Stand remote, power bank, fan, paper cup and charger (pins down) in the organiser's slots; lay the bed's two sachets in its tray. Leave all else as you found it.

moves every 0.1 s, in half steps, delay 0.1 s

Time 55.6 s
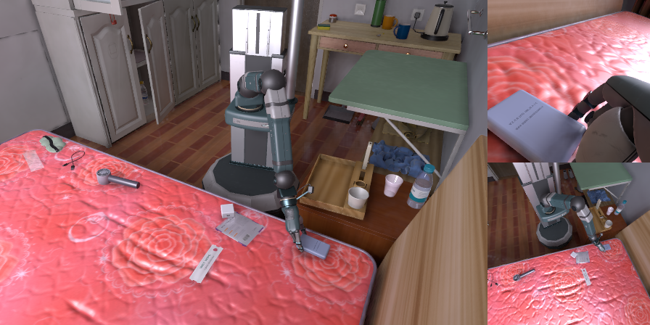C534 R559731463544589486470500405043t514507624i515586625m506544566e530612545

R516458498488518472500
R521460494486516473500
R519470492490512477500
R517478492492508483500
R511486494495504491500
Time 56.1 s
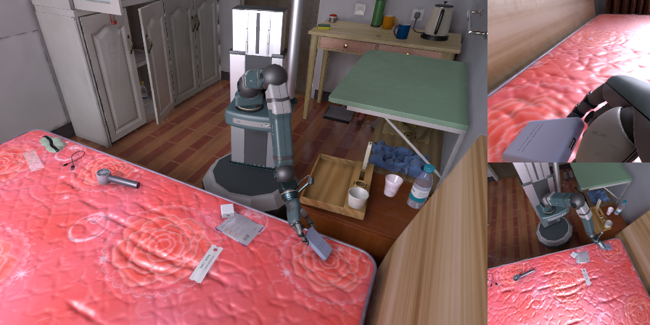C534 R564720461561573469455500411043t514508624i515586625m506544566e531608547

hold
hold
hold
R500498500t502511500i501489500
R500492500t502516499i502484499m500500499
R500472500t502517499i502483499m500500498
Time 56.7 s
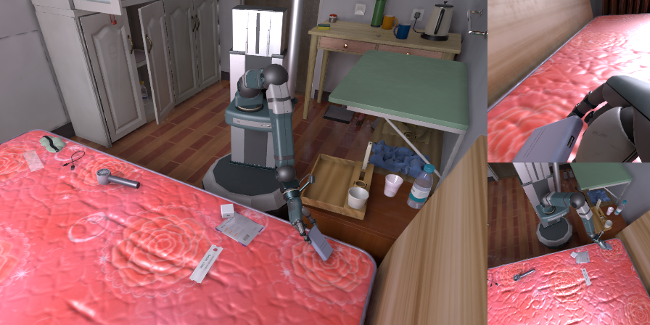C534 R566718460563570467453500411042t514508624i515586625m506544566e531608547

R501452502m500500498
R512436506503498500500i501483499m500500498
R527428509506496501500t502517499
R547424517510494500500
R563426521514492502500
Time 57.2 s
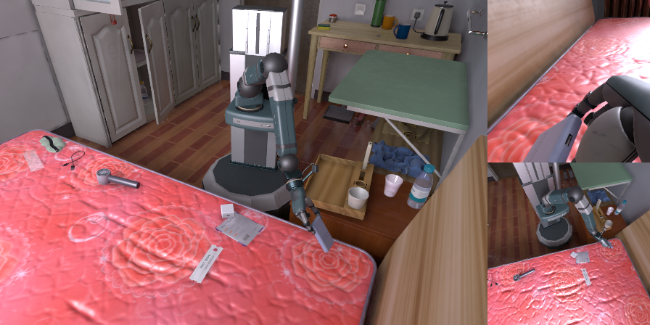C534 R568705461564571469455502411042t515509624i515585625m506545563e531598553

R572426527515490503500
R576426531517488502500
R576426534517490502500
R576428537515490503500
R575432543517488505500
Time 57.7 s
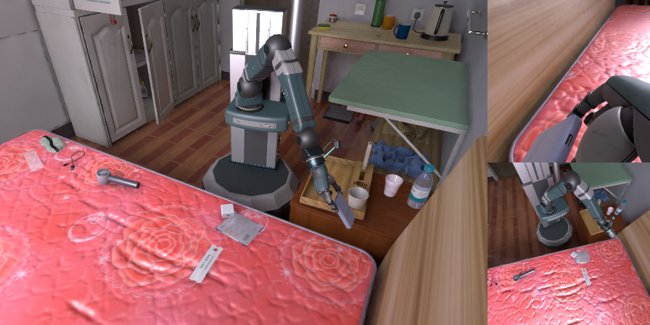C534 R587685469564575486463515408041t515509624i515585625m506545563e535585565

R577438551518488506500
R576446560518488506500
R572456568518488506500
R568468576518488506500
R564480587519488508500
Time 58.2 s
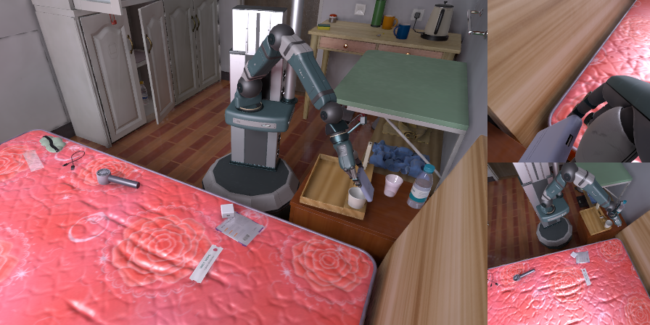C534 R606670485561579506472528408041t515509624i515585625m506545563e539579575

R556496593520488509500
R548508595519488511500
R537520598517488509500
R530528602516490510500
R524534601517490512500
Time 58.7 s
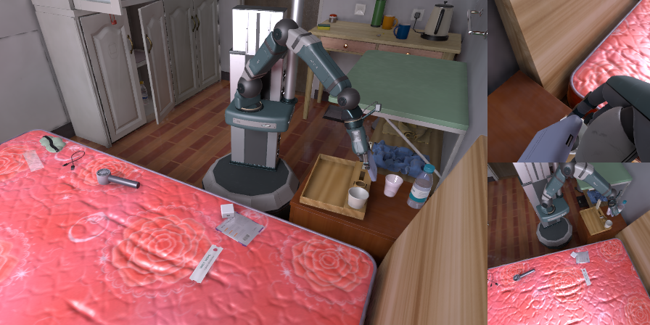C534 R619670510551582526479542412041t515509624i515585625m506545563e543576583

R519536597516490513500
R514540591514490512500
R511544578512492511500
R506548549508494507500
R502548522
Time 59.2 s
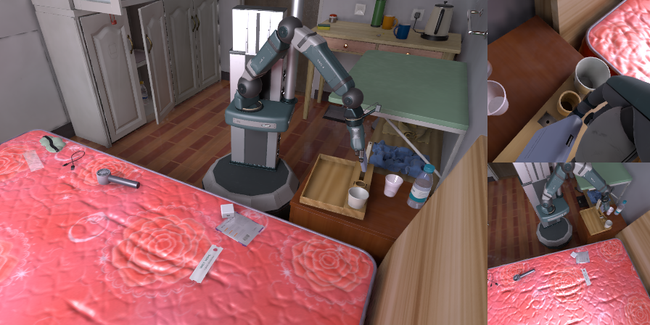C534 R623681536539582541481551416041t515509624i515586625m506545563e548576588

R501528507
R500508503500500500500
hold
hold
R502506499499502498500
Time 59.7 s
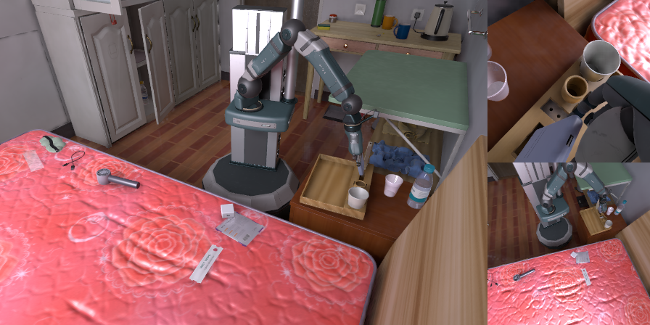C534 R623687539538582543482552417041t515509624i515586625m506545563e551578587

R502512499499504496500
R500514500
R500510500
R500508500
R500506500499500498500
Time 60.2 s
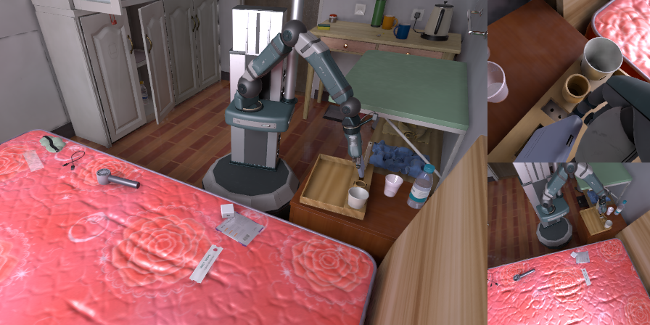C534 R623690538540582542481552417041t515509624i515586625m506545563e551579587

R495502504
R491500505
R494500502
R500502500
R503504500
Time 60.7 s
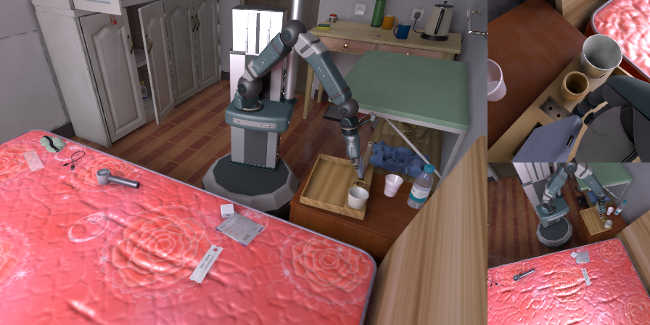C534 R622692539540582541481551416041t515509624i515586625m506545563e551578587

R503506500
R509504495504504502500
R515500493507508505500
R517498492507508505500
R518500491507508505500
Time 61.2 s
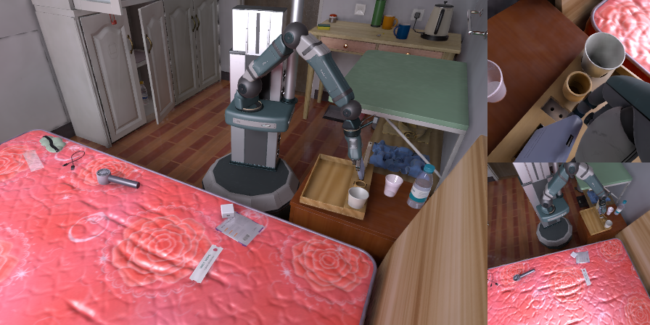C534 R624693538540581542478553418041t515509624i515586625m506545563e553581585

R520504489508510507500
R518506491508510507500
R515504493505508503500t500516499
R512504496504506502500
R506504498
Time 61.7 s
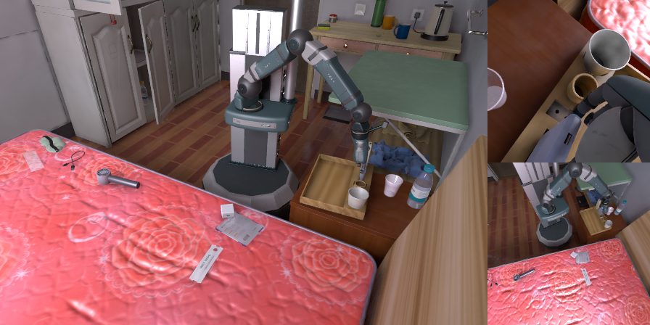C534 R629694535539581544468557424041t515509624i515586625m506545563e558586582

R502504499
hold
R500500500
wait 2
R500500500500500500500t501512499i501487499
Rt500504500i500496500
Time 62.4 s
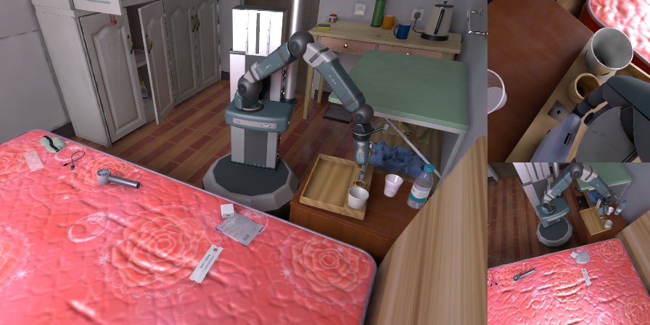C534 R630695535539580545467558425041t514509624i515586625m506545563e559587581

Rt500499500i500501500
Rt500497500i500503500
R501502502t500495500i500504500
R500510503
R501516504
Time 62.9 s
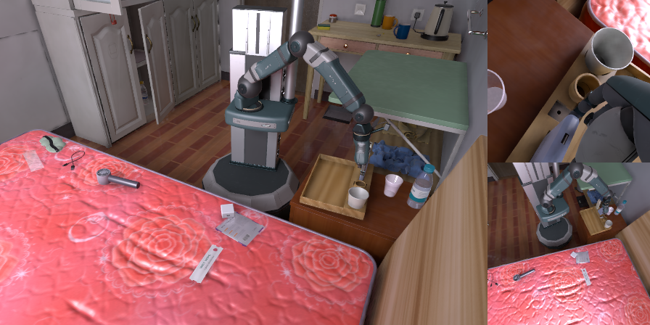C534 R630695535539580545467558425046t514506624i514590625m506545563e559587581

R502520506
R502522506500498500500
R501522507i501497501
R501522507
R499522506
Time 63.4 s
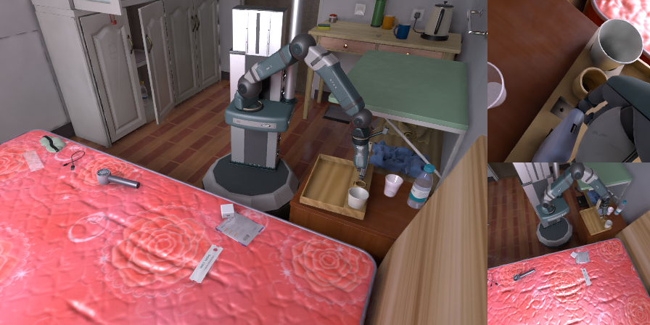C534 R630701536539580545468558425050t514504624i514592625m506545563e561589580

R491518507i500499500
R480510511t501500500i500501500m500499511
R472500512499496498500t501504500i500497500m500499510
R467494511496490498500t501509500i500492500m500500505
R474488506493480498500t501516500i501484500m500501498
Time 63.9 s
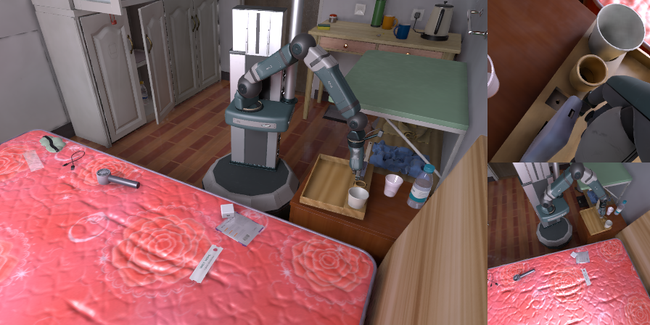C534 R627705539539581545469557424048t515504624i515591626m506543571e560588581

R484484500489470496500t500498500i500501500m500500502
R490482497488466497500i500505500
R490480497488466497500t500493500i500506500
R489480496486466498500
R492482496485466497500t500499500i500502500
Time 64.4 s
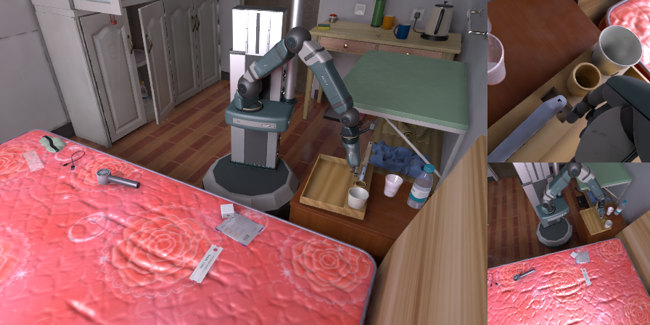C534 R622700539529584546492550414043t515507625i515587626m506543574e555583583

R493484495486466498500t500507500i500495500m500500499
R495484497484468500500t500503500i500498500m500500501
R498484494484468500500
R501484492483466501500t500504500i500496500m500501500
R503488490483466501500t501515498i501485498m500500497
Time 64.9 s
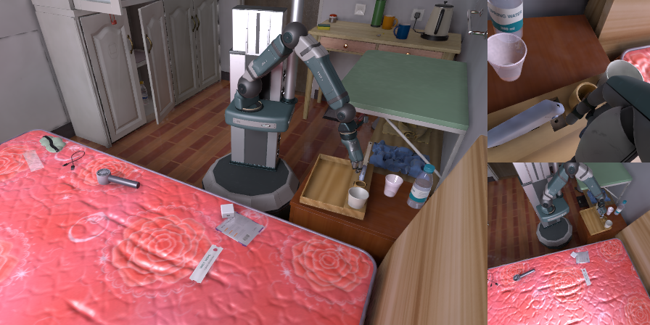C534 R619696537516590540522536409039t515510625i515584626m506543574e552580585

R504490489483468501500t500502500i500497500m499500500
R504490489483468501500m500500501
R506490488481468502500t499495500i499505500
R507492489481470502500t500498500
R508494488481470502500t500501500i500498500
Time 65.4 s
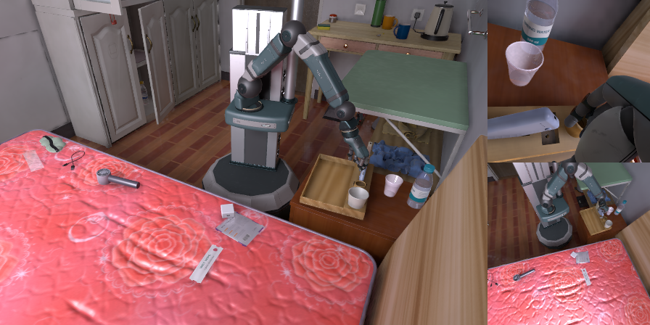C534 R620693534504596527550522416033t515514625i515580626m506544574e551579586

R510496490481470502500
R509500493480470503500i500499500
R511502494480468503500t500507499i500494499m500500499
R513504494480470503500t500503500i500497500m500499500
R515506496480470503500t501508499i501492499m500500499
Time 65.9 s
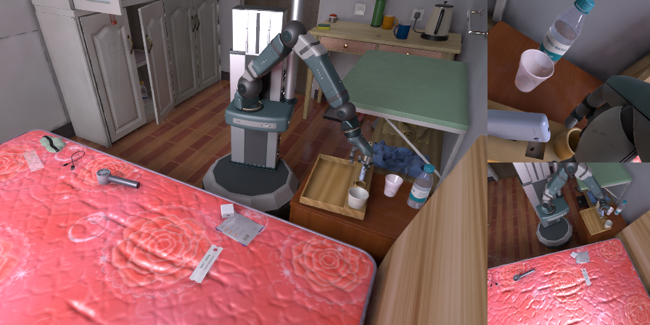C534 R622693530496600509572509431029t515516624i515577625m506544574e551579586

R515506496481470505500t500499500i500501500m500500501
R513506494479470506500t500505499i500495499m500500499
R512506496480472503500t500499500i500501500m500500501
R510506497483478504500t500503500i500496500m500500499
R509504498487482503500t500498501i500502501m500500501
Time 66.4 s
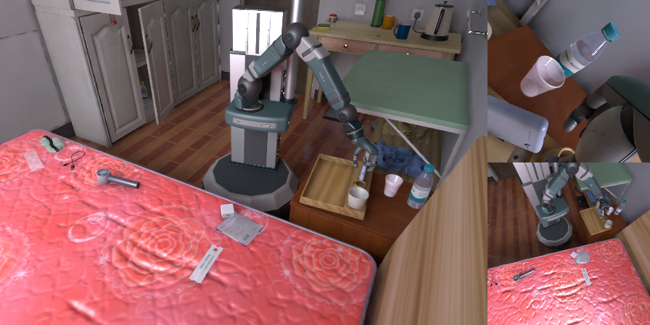C534 R626694528492599487588501453021t515522624i515571625m506543574e554581585

R504502499491490502500
hold
hold
R501520502
R501538502t500502500i500499500
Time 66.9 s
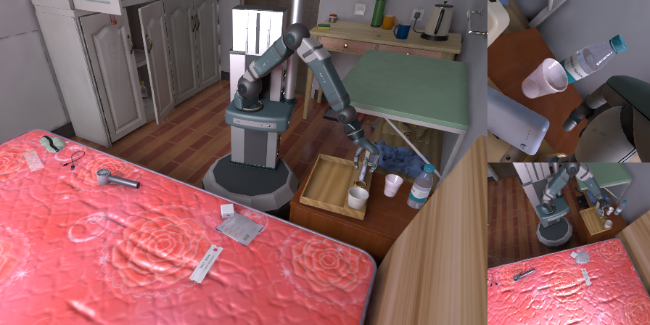C534 R627695527492598480592500461023t515520625i515573626m506543574e554581585

R501542502t500506499i500494499m500500499
R501536502t500504500i500496500m499500500
R501528502500500500500t501510498i501491498m500500499
R500520500t500502500i500498500m500500501
R498514501t500507498i500492498m500500499
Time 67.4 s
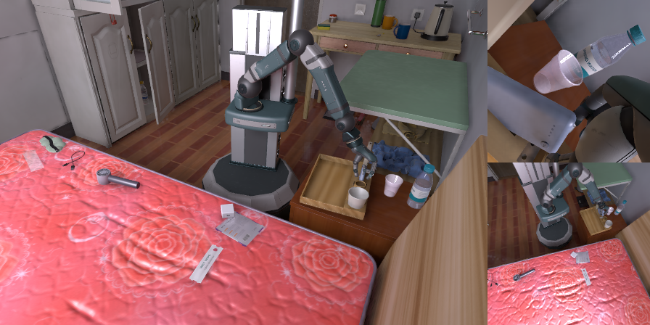C534 R627705528492598480592500461015t516526624i516568625m506543574e558586582

R498512501t499498501i499502501m500500501
Rt500507499i500494499m500500499
Rt500496501i500504501m500500501
Rt500497501i500503501
R500500500
